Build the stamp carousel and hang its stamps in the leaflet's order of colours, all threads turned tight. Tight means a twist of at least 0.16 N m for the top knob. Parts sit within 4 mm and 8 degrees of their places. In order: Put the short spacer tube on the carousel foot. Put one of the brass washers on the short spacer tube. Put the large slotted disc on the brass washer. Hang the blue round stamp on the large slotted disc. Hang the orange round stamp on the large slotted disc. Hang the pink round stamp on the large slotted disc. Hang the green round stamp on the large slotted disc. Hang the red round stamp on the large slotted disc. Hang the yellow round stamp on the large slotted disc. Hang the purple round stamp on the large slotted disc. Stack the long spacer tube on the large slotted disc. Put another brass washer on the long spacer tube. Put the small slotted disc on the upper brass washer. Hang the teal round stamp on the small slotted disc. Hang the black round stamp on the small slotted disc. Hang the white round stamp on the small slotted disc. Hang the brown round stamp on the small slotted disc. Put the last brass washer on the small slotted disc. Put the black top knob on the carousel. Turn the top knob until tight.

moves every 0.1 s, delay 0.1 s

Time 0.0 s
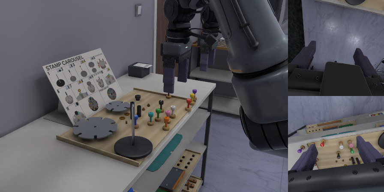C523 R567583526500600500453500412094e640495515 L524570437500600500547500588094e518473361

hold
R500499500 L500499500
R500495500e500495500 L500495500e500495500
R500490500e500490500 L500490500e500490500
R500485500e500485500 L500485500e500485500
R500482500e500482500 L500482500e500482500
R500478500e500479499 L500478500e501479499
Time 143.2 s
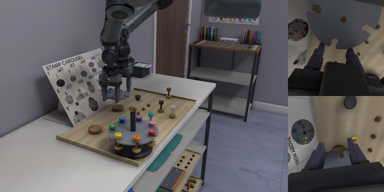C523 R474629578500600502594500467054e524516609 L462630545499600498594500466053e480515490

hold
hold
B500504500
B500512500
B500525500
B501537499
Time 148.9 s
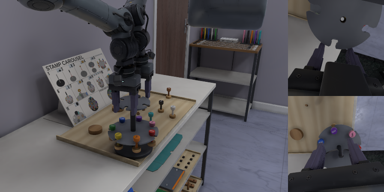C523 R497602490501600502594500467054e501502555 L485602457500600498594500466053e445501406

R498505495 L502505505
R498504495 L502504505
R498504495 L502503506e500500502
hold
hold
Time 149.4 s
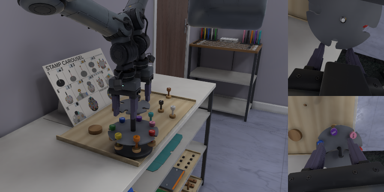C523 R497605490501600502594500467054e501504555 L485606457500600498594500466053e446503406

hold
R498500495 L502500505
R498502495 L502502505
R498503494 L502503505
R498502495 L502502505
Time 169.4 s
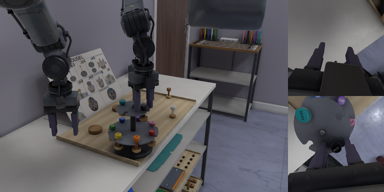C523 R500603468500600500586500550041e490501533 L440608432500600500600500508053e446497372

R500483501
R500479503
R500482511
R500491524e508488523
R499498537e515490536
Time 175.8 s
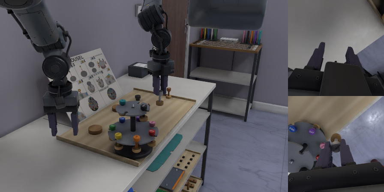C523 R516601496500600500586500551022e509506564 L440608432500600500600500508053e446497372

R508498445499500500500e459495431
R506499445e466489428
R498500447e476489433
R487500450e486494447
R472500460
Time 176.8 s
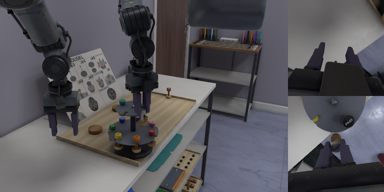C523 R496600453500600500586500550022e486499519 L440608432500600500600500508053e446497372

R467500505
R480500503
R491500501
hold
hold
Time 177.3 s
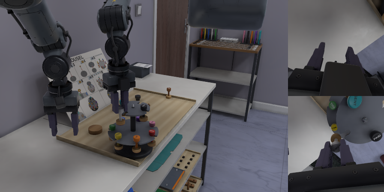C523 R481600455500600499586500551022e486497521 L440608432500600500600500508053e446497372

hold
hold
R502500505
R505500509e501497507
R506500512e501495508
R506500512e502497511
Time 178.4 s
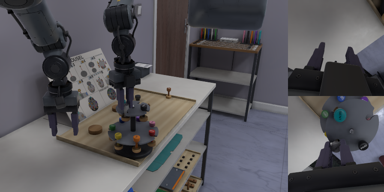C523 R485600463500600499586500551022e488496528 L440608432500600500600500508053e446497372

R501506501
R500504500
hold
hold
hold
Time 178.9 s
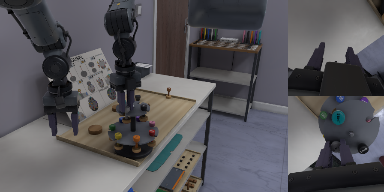C523 R485603464500600499586500550022e488497529 L440608432500600500600500508053e446497372

R500500500500500500519
hold
hold
hold
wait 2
R500496500
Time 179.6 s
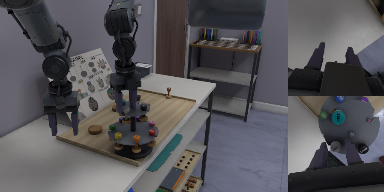C523 R485603464500600499586500550041e488497529 L440608432500600500600500508053e446497372

R500490500
R500486501
R501484503
R504485511
R508488522
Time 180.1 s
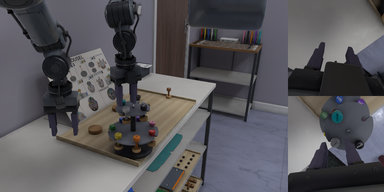C523 R486596465500600499586500551041e488494530 L440608432500600500600500508053e446497372

R512493533
R515497543e516490540
R518500548
R519500549
R518500549
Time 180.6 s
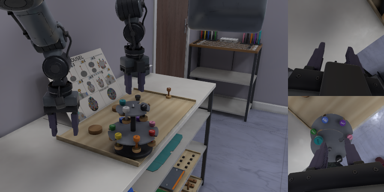C523 R494594486500600499586501550041e495489549 L440608432500600500600500508053e446498372

R518501549e533493543
R519501549e537492541
R519500549e544495541
R519500549e554505543
R518500549e561508540
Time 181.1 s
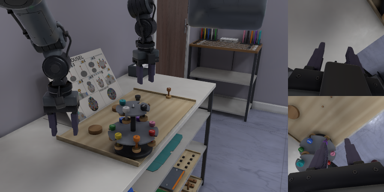C523 R504594514500600499586500551041e516486573 L440609432500600500600500508053e446497372

R518500549e565508533
R518501549e566506527
R519502550e565503519
R518504549e564506513
R518506549
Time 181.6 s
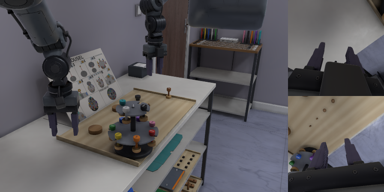C523 R513594541500600499586501551041e552489590 L440609432500600500600500508053e446497372

R518509548
R517511548
R517514547
R517517546
R517520546
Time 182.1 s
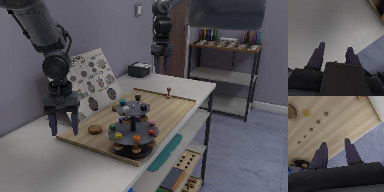C523 R523600567500600499586500550041e580492591 L440608432500600500600500508053e446497372

R517521545
R516521545
R516523544
R515525542
R512530535
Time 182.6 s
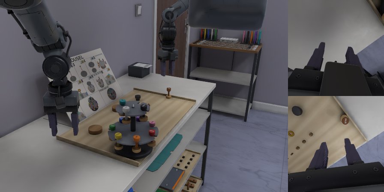C523 R532613592500600499586500550041e587493590 L440608432500600500600500508053e446497372

R508535524
R505532513
R502522505
R501513501
hold
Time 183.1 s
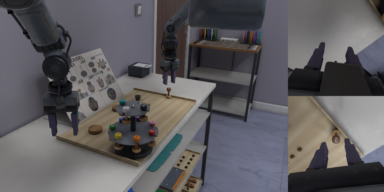C523 R536628602500600499586500551041e579498591 L440608432500600500600500508053e446497372

hold
hold
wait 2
R499504500
R499509500
R500514500e494510499
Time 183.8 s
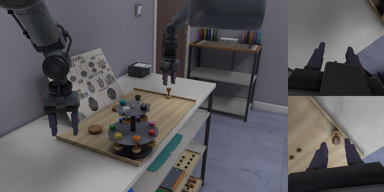C523 R535629601500600500586500550041e578498591 L440608432500600500600500508053e446497372

R501518501e495513498
R501516500
R499511500
R499505500
hold
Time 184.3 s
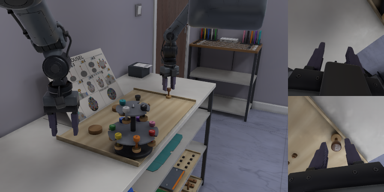C523 R535637601500600499586500550041e574504590 L440608432500600500600500508053e446497372

hold
R500500501501500500460
R500500500
hold
hold
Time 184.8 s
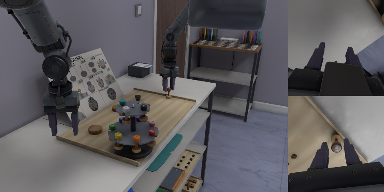C523 R535637601500600500586500550030e574504590 L440608432500600500600500508053e446497372

hold
hold
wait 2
R500493500
R500484500
R500472500
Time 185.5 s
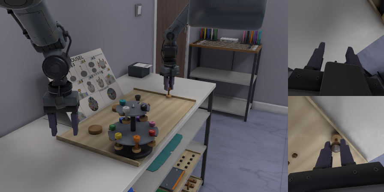C523 R535635601500600500586500550022e575503590 L440608432500600500600500508053e446497372

R500463498
R496462487
R492468474
R488474462499500500500
R486477455
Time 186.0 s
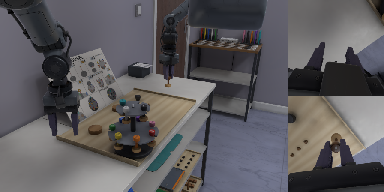C523 R532616591500600500586500550022e587495590 L440608432500600500600500508053e446497372

R485478452
R484478451
R484480451
R484483451e477501504
R484486450
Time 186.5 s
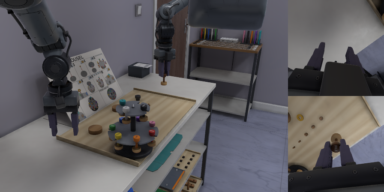C523 R525605567499600500586500550022e583495591 L440608432500600500600500508053e446497372

R484488449
R484492448
R483494447e446510496
R483497448e442511492
R484499448e439512486
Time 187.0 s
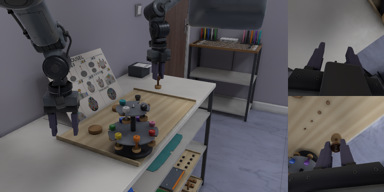C523 R515600536499600500586500551022e555500590 L440608432500600500600500508053e446497372

R484500447e437513480
R483500447e437512474
R483500447e435505467
R484500449e438500462
R485500452e443494458
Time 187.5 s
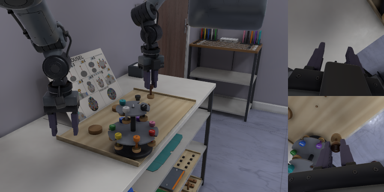C523 R507600510500600500586500551022e526504578 L440608432500600500600500508053e446497372

R487500456e454496459
R490500469e471500469
R494500481e485502482
R497499492e495502493
hold
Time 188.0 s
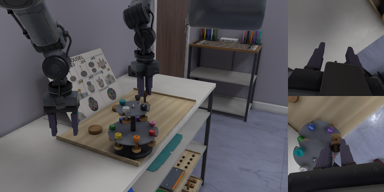C523 R501600492500600500586500551022e505503560 L440609432500600500600500508053e446497372

R500500500
hold
hold
R498500496500500501500
R495500491
R493500488500500501500e489495489
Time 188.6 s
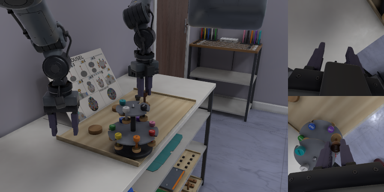C523 R501600491499600500586501550022e504504558 L440608433500600500600500508053e446497372

R493500488e486488485
R493500488e488492487
R493500488e491497488
R496503491
R497505495
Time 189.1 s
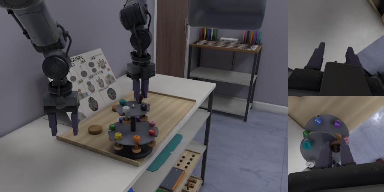C523 R497600484498600500586502550022e498501551 L440608432500600500600500508053e446497372

R499506499
R500506500
hold
hold
hold
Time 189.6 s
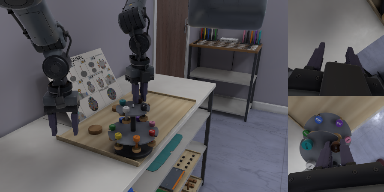C523 R497603483498600500586502550022e498503550 L440608432500600500600500508053e446497372

R500500500500500500519
hold
hold
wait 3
R500499500
R500494500
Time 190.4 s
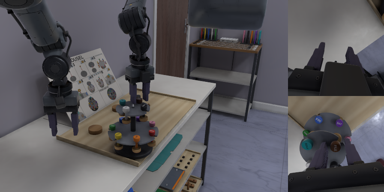C523 R497603483498600500586502550041e498503550 L440608432500600500600500508053e446497372

R500488500500500500504
R499484502
R499484506500499500500
R498487517500497500500
R497490529500495500500
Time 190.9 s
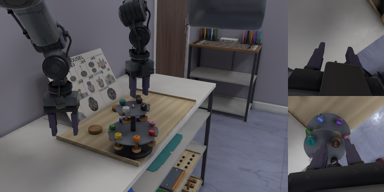C523 R496596484498600499586502551045e498499552 L440608432500600500600500508053e446497372

R495495541500493500500
R494499549500491499500
R494500552500490499500e536486538
R493500552500491500500
R493503552500491500500
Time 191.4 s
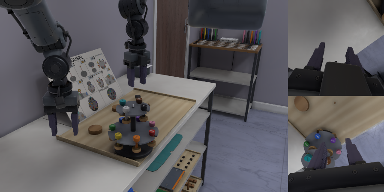C523 R494594507499600499578501563045e513492571 L440608432500600500600500508053e446497372

R494506551500490500500
R493510550500491500500
R493515550501491500500
R494520548501491500500e520502510
R494524546500492500500e514504506
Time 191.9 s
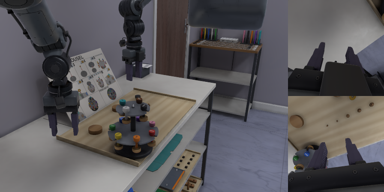C523 R490598535499600499566501575045e532491583 L440608432500600500600500508053e446497372

R494527544500492500500e513512505
R495530542501492500500e510517503
R496534538501493500500e504517500
R495537533500494501500
R496540524500496501500
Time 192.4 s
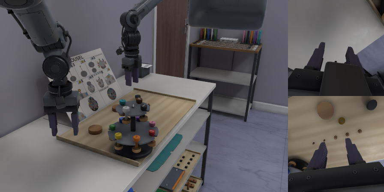C523 R487614559500600500554500584045e537497585 L440608432500600500600500508053e446497372

R498538514500497500500e494523493
R499529505e498523494
R500518501
R500508500
R499502500
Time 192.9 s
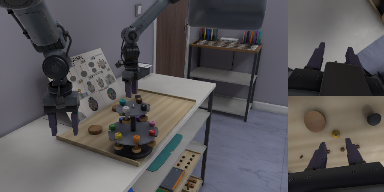C523 R486631566500600499550500587045e535508582 L440608432500600500600500508053e446497372

hold
hold
R500504500
R500510500
R500518500
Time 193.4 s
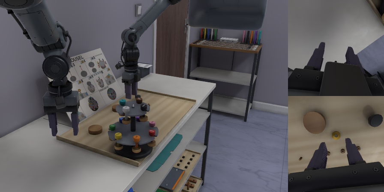C523 R485633566500600499550501587045e534509581 L440608432500600500600500508053e446497372

R500525500
R500528499
R500526500501500501500
R499519501
R500511500
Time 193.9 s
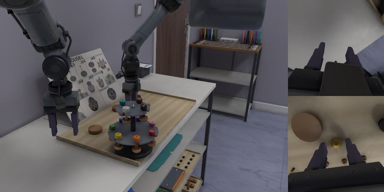C523 R485647566500600500550500587045e531517577 L440608432500600500600500508053e446497372

R500505500500500500500
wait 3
R500500500500500500460
R500500500500500500460
R500500500500500500460
hold
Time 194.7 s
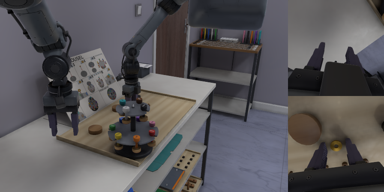C523 R485649566500600500550500587045e530519575 L440608432500600500600500508053e446497372

R500500500500500500460
hold
hold
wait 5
R500494500
R500486500
